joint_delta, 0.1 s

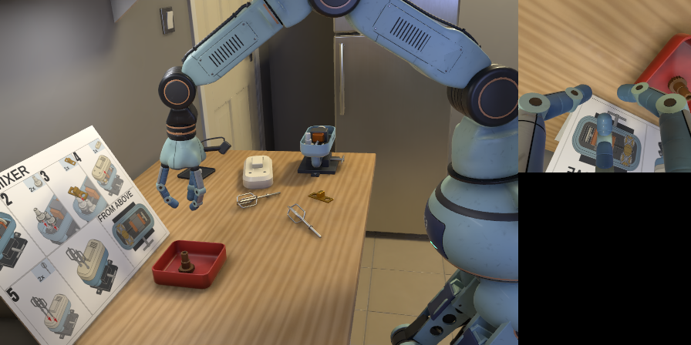R joints -6 41 76 -4 52 -71, 601 58 102, 7 -3 -100, 19 98 -2, 33, tips 0 -24 146, 21 12 147, -21 12 147. Torso joints 272. Base. Camera 327 1018 550, 10 -92 -37, -99 -8 -7

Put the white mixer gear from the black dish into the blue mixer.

R544494517494470461501t500500500i500500500m500500500 B500500500
